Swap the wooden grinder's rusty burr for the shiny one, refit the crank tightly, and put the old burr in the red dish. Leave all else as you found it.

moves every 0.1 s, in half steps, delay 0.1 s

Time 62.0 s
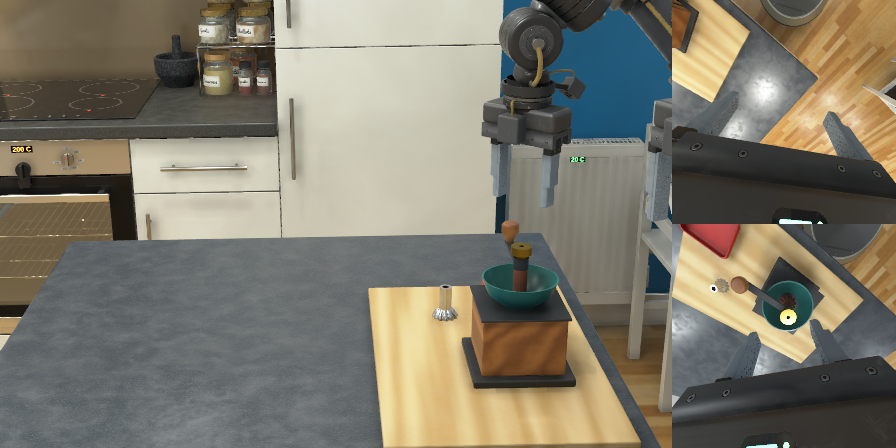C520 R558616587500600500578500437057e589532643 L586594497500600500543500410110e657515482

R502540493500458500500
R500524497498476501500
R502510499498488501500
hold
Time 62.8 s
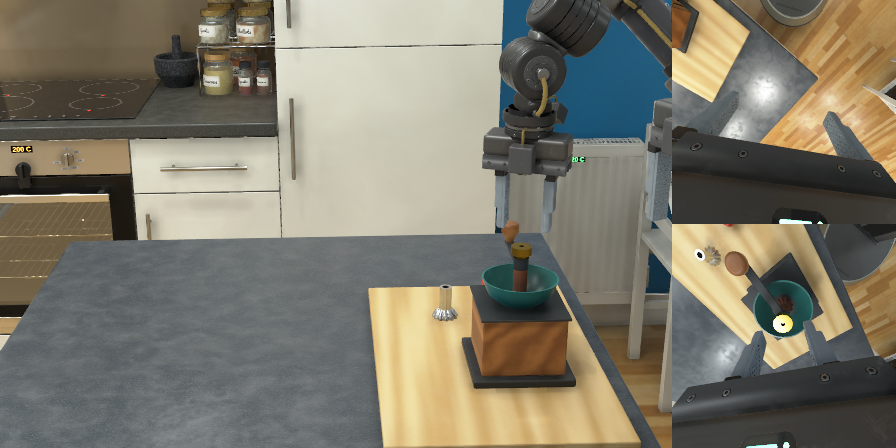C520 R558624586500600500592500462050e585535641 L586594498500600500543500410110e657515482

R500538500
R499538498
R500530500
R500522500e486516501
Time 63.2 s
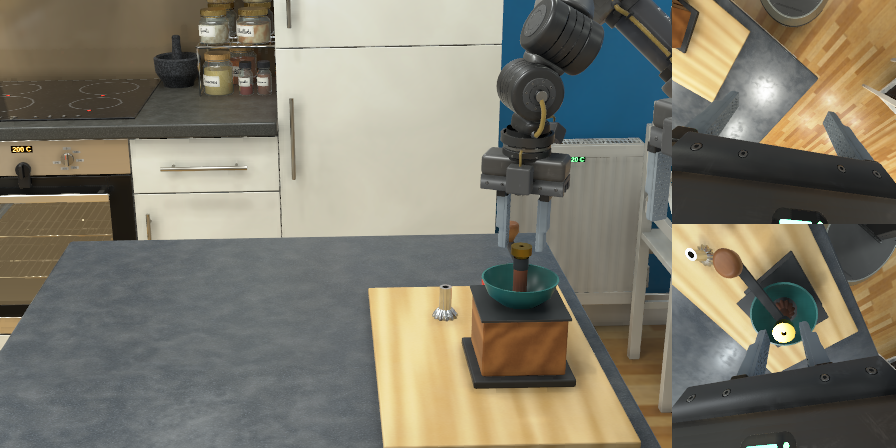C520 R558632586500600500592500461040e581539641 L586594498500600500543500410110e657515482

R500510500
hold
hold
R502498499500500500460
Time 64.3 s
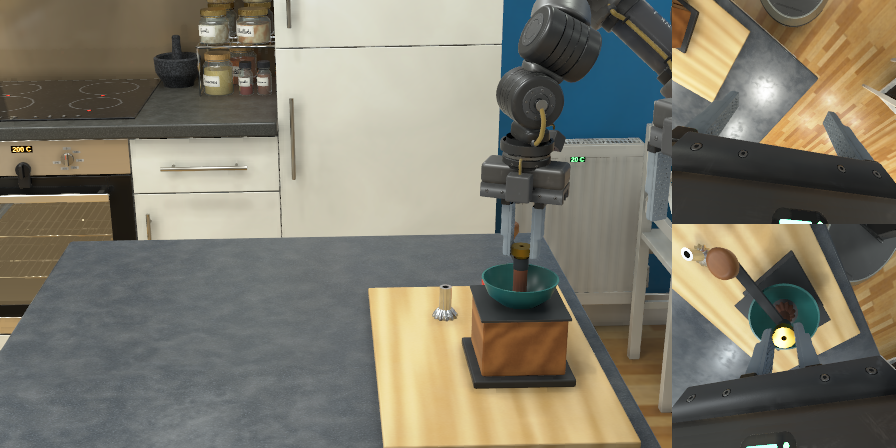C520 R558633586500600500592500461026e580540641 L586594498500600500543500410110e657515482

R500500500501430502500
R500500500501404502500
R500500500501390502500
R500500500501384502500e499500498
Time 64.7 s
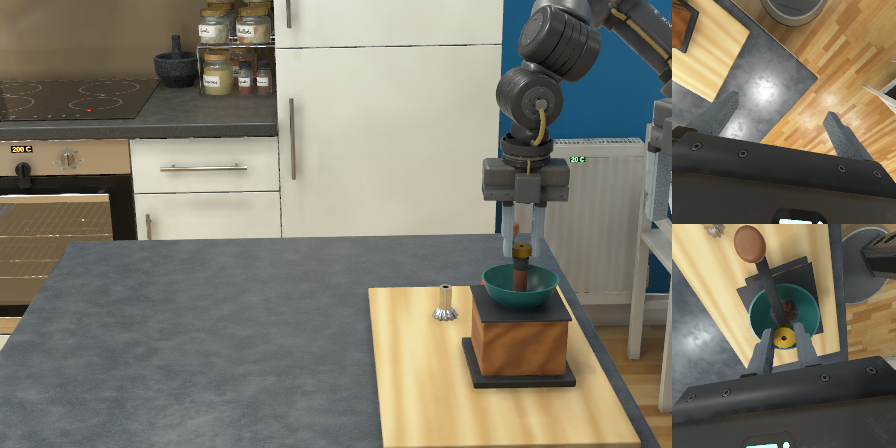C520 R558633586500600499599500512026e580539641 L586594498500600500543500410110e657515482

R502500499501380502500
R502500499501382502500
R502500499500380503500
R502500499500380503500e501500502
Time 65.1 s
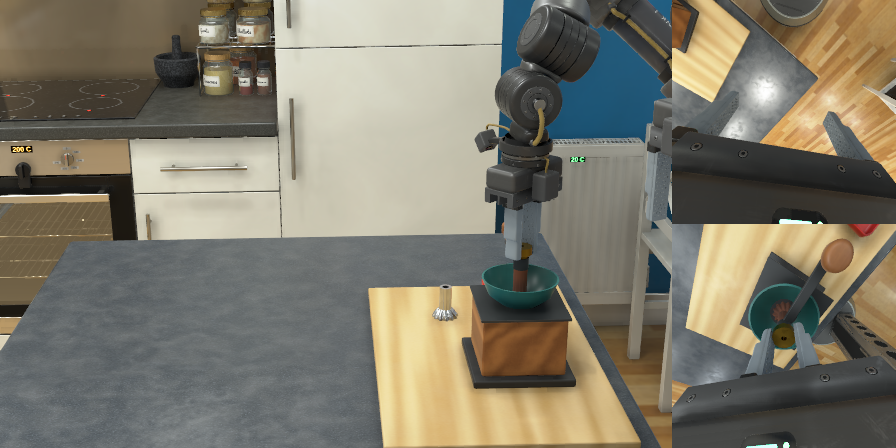C520 R558633586501600500565500576026e580539640 L586594498500600500543500410110e657515482

R502500499500380503500e490516510
R502500499500382503500e487520512
R502500499500382503500
R502500499500382503500
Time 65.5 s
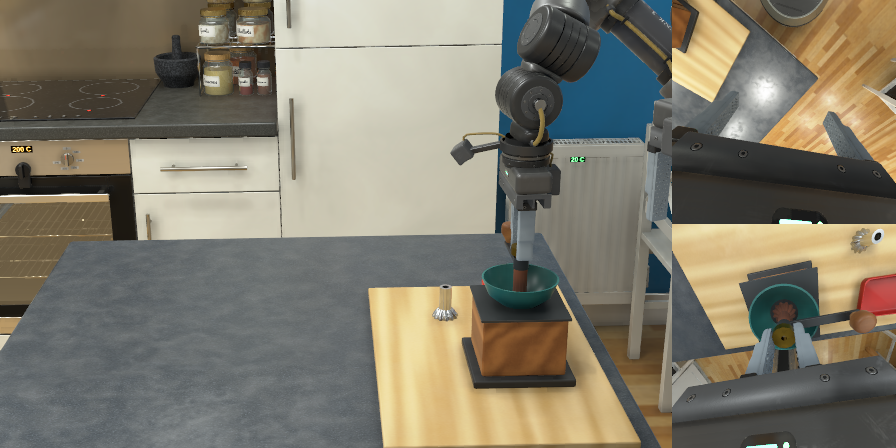C520 R558633586501600500474500597026e579541641 L586594498500600500543500410110e657515482

R502500499501380502500
R502500499500382500500e500502503
R500500500500382500500
R500500500501382502500
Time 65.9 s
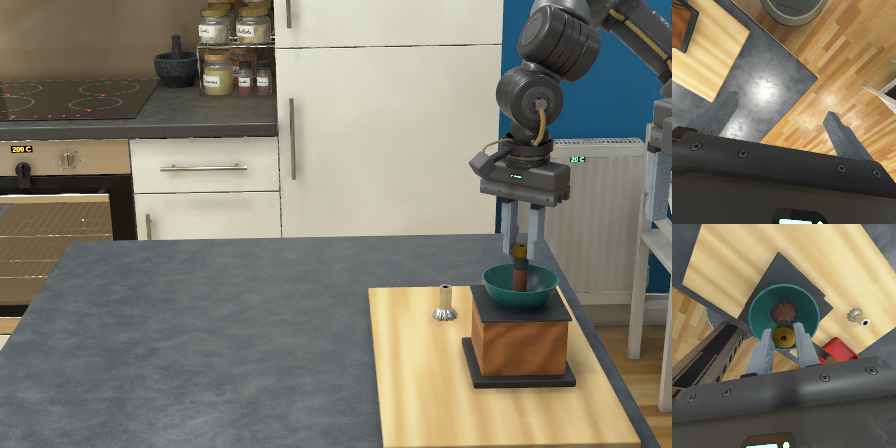C520 R558633586500600500410501544026e579541641 L586594498500600500543500410110e657515482

R500500500501382502500
R500500500501382502500e500500500
R500500500501382502500
R500500500501380502500
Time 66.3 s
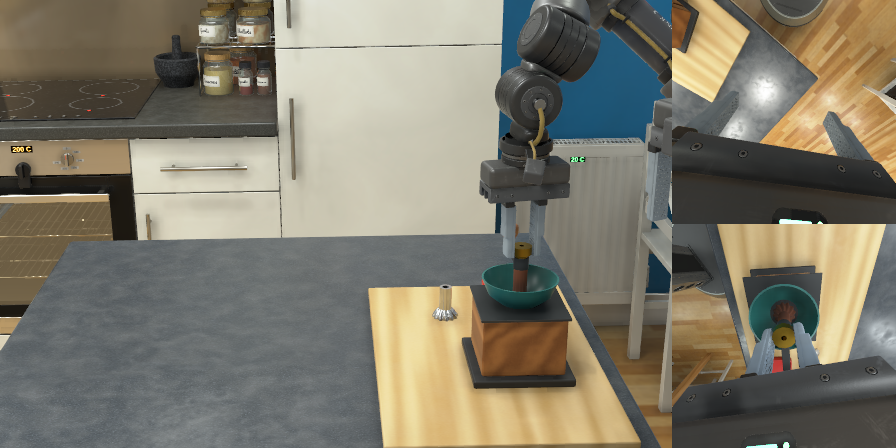C520 R558633586501600500404501471026e579540641 L586594498500600500543500410110e657515482

R500500500500384503500
R500500500500394503500
R500500500500414503500e500500503
R500500500500450503500
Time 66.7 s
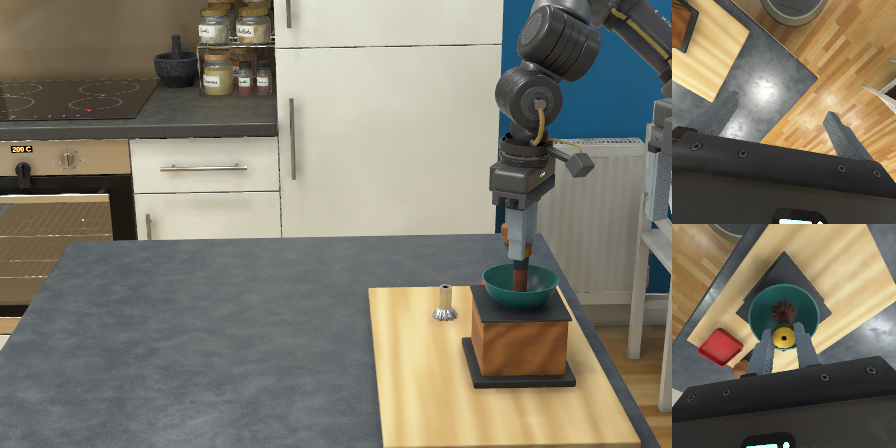C520 R558633586501600500463500407026e580539640 L586594497500600500543500410110e657515482

R500500500500480500500
hold
hold
hold
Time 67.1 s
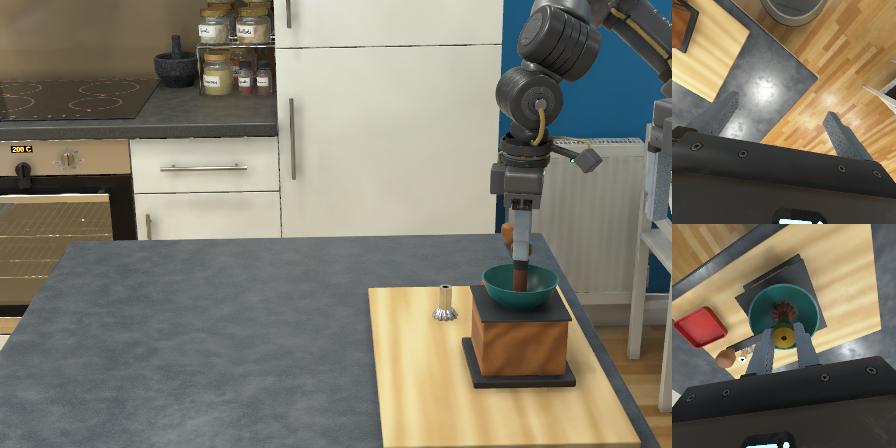C520 R558633586501600500477500403026e580539640 L586594498500600500543500410110e657515482

R500500500500500500511
hold
hold
hold
R502500499500524500500
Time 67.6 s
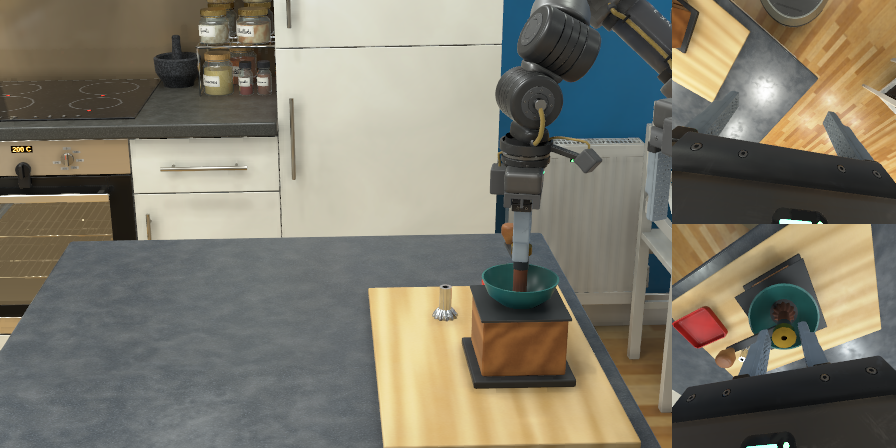C520 R558633586501600500477500403037e580539640 L586594498500600500543500410110e657515482

R502500499500566500500
R500500500500602500500
R500500500500618500500e499506506
R500500500498622501500
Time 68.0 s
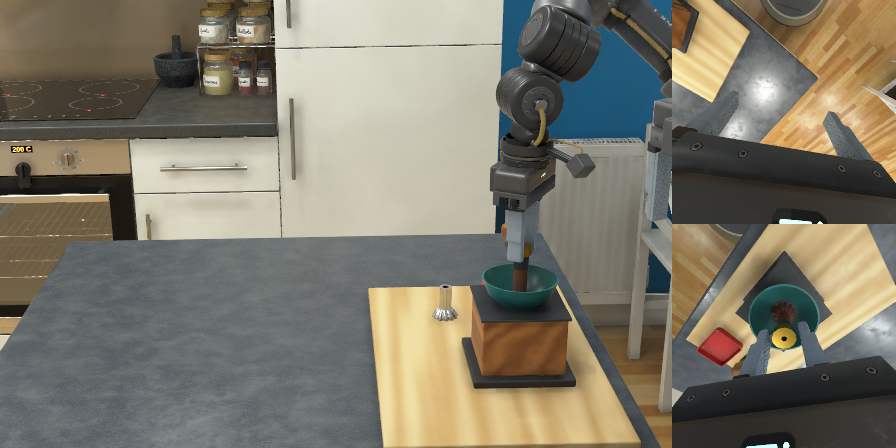C520 R558633586500600500432500427037e580540640 L586594498500600500543500410110e657515482

R501500502498622501500
R501498502499624498500
R502500499499624498500e495506504
R500500497499622498500
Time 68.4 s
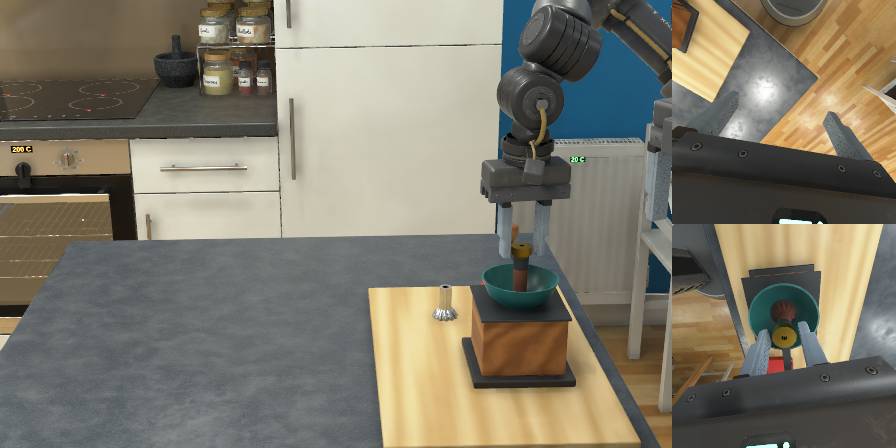C520 R558633586500600500400500507037e580540641 L586594498500600500543500410110e657515482

R500500500500622500500
R500500500500624500500
R500500500500622500500e497504502
R502498499499624498500
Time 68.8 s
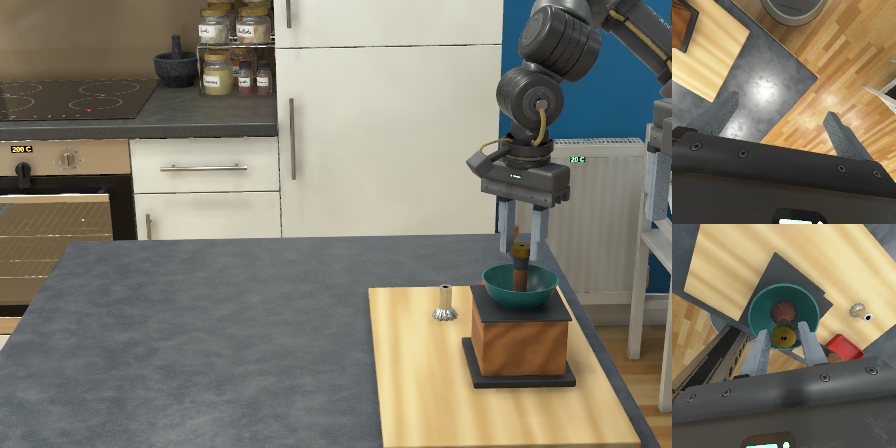C520 R558633586500600500434500575037e579541641 L586594498500600500543500410110e657515482

R500500500499624498500
R500500500500624500500
R500500500500624500500e497504502
R502498499500624500500
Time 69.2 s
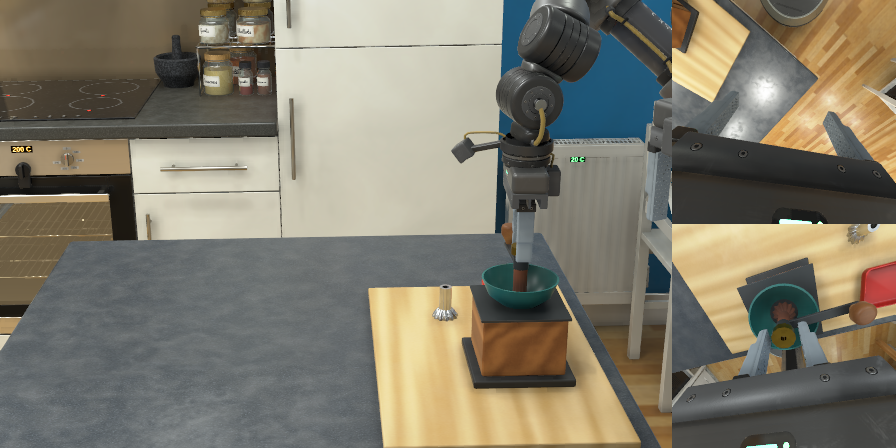C520 R558633586500600500526500596037e579541642 L586594498500600500543500410110e657515482

R500500500499626498500
R500500500500622500500
R500500500500624500500e497504502
R500500500500624500500
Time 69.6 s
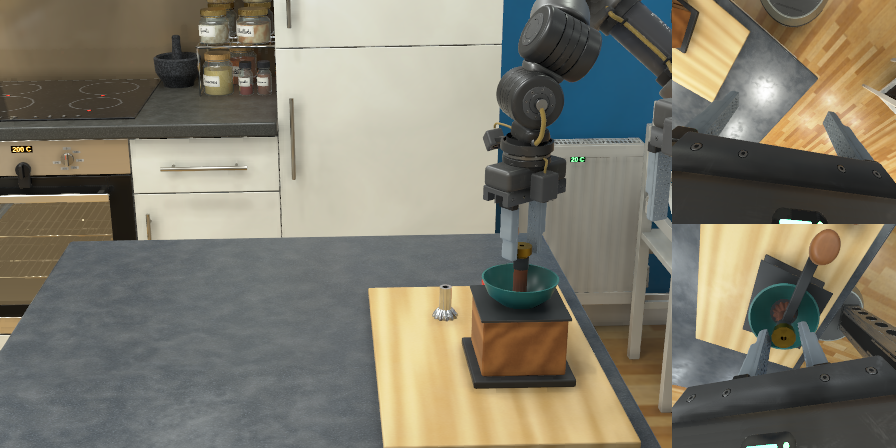C520 R558633586500600500587500550037e579541642 L586594498500600500543500410110e657515482

R500500500499624498500
R500500500499624498500
R502500499499624498500e497504502
R502500499500608500500
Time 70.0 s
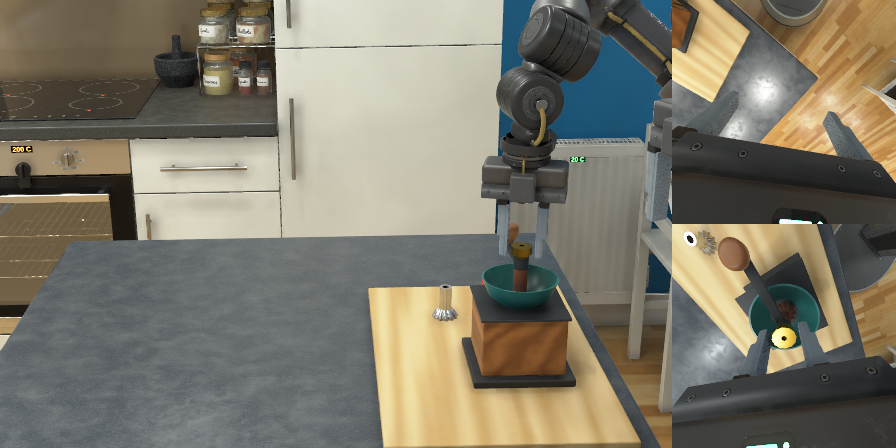C520 R558633586500600500593500463037e578542642 L586594498500600500543500410110e657515482

R500500500500584500500
R500500500500550500463
R500498500500522500500
R500498500500506500500
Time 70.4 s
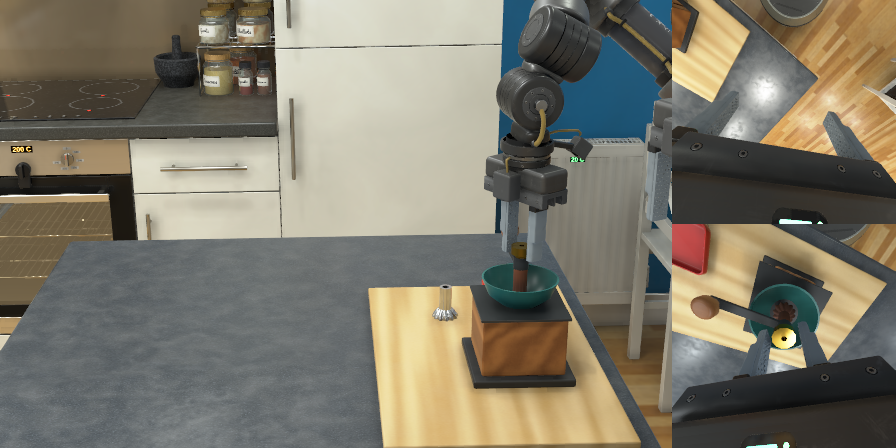C520 R558633586500600500555500416035e578542642 L586594498500600500543500410110e657515482

hold
R502498499500480500500
R502498499500448500500
R502498499500416500500e499504506
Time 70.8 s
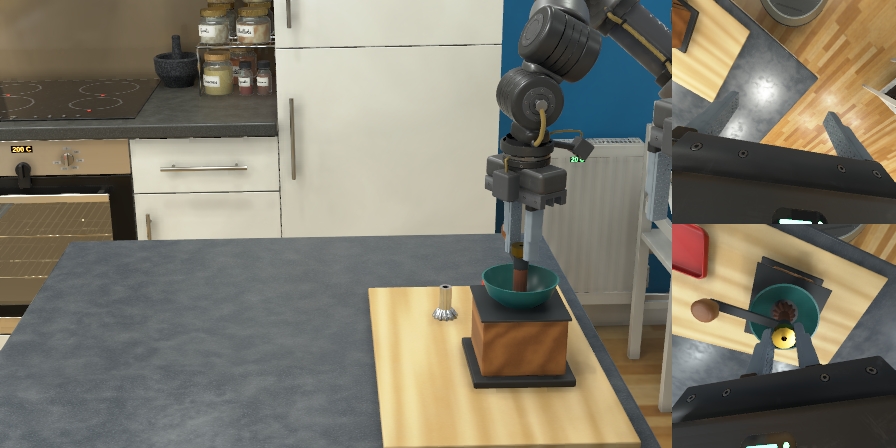C520 R558633586500600500561500420026e578542642 L586594498500600500543500410110e657515482

R502498499500394500500
R502498499500382500500
R502498499501376502500
R502498499501374502500
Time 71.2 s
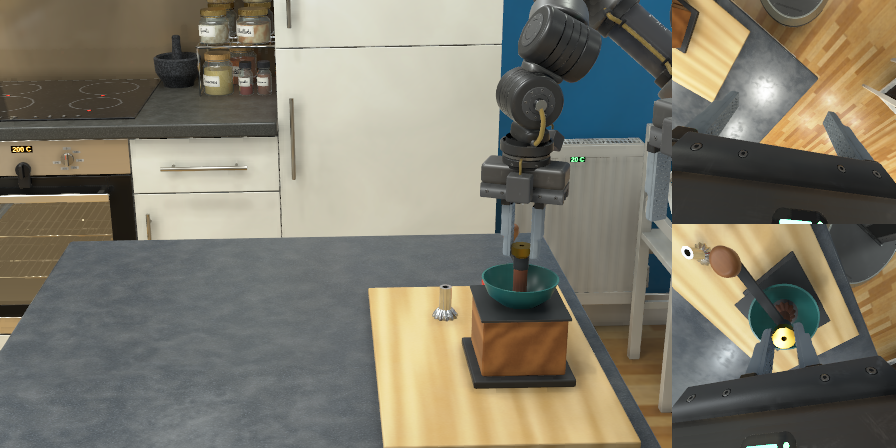C520 R558633586500600500596500473026e578542642 L586594498500600500543500410110e657515482

R502498499501376502500e500500503
R502498499500376503500
R502498499500378503500
R502498499500376503500
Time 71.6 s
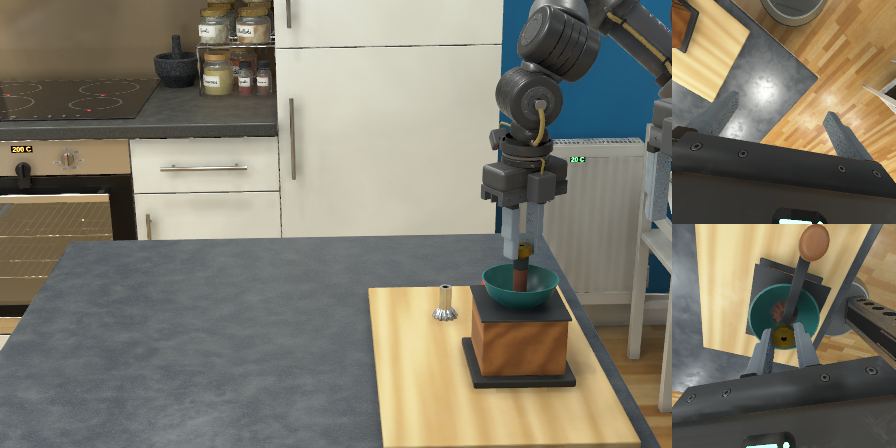C520 R558633586501600500581500558026e578542642 L586594498500600500543500410110e657515482

R502498499500378503500
R502498499500376503500e500502503
R502498499500376503500
R502498499501376502500
